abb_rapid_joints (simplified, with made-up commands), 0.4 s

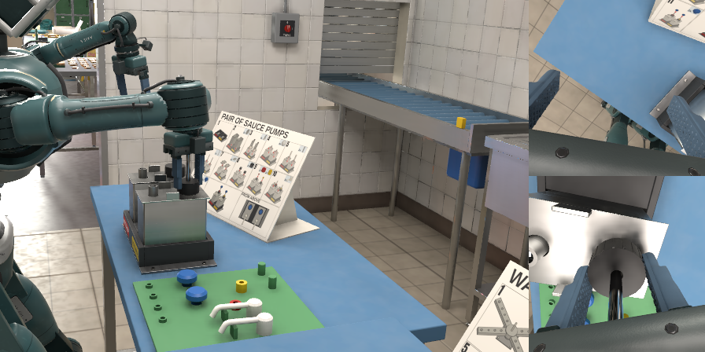R joints 98 19 -97 99 -83 85 145, 424 -25 188, 0 -1 -100, 91 41 0, 50. L joints 115 84 -89 115 -84 107 -124, 367 412 317, 15 6 -99, 43 -90 1, 107. Torso joints 426. Base. Camera 97 -1418 623, 33 90 -28, 94 -34 4
T_ROB_R: MoveAbsJ [98.0,19.4,-96.8,98.9,-83.1,85.1,144.7], v10, fine, tool0;
T_ROB_R: g_MoveTo 50.0;
T_ROB_L: MoveAbsJ [115.5,84.4,-89.1,115.2,-84.2,106.9,-123.8], v10, fine, tool0;
T_ROB_L: g_MoveTo 107.5;
Set_torso [426.2];
Set_base [0.0,0.0,0.0];

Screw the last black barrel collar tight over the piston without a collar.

T_ROB_R: MoveAbsJ [98.3,19.7,-97.3,99.3,-83.0,84.2,163.5], v10, fine, tool0;
T_ROB_R: g_MoveTo 60.0;
Set_base [0.0,0.2,0.0];
